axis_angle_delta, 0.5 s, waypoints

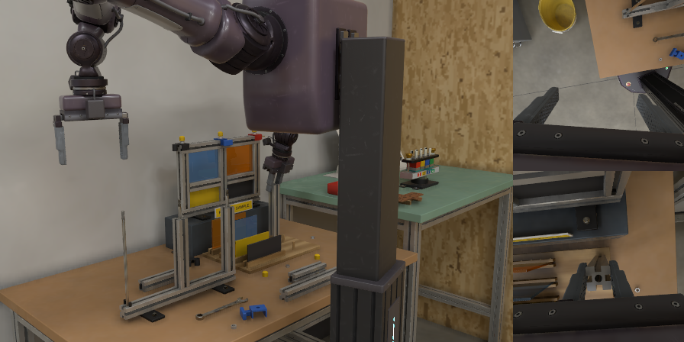R 464 -634 912, 29 -8 -95, -26 -97 0, 30. L 363 303 1169, -1 0 -100, -50 -87 0, 110. Base. Camera -467 1083 1344, 49 -85 -19, -86 -50 -1

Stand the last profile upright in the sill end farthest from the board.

right position: 0.1 6.1 9.0; rotation: 0.04 -0.02 1.00 9.9; gripper: 0.0
left position: -0.1 0.1 0.0; rotation: -0.97 -0.24 -0.02 0.1
base: 0.0 0.0 0.0
